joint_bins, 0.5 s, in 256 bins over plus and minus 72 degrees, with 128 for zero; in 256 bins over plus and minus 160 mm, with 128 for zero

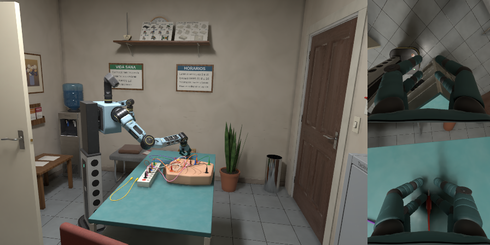R joints 28 33 -11 70 59 -70 44, 605 -330 25, 44 37 -82, 64 -77 0, 18, tips 18 -17 131, 19 17 131, -19 11 130, -19 -11 130. L joints 60 78 -52 128 87 -105 -133, 372 319 207, 0 10 -100, 100 -1 0, 24, tips 19 20 131, 19 -20 131, -19 -20 131, -19 21 132. Torso joints 726. Base. Camera -598 -1904 693, 59 79 -19, 80 -59 2

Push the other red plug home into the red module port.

130 126 127 126 125 130 131 41 128 128 128 128 128 128 128 128 128 128 128 128 128 128 128 128 128 128 128 54 128 128 128 128 128 128 128 128 128 128 128 128 128 128 128 128
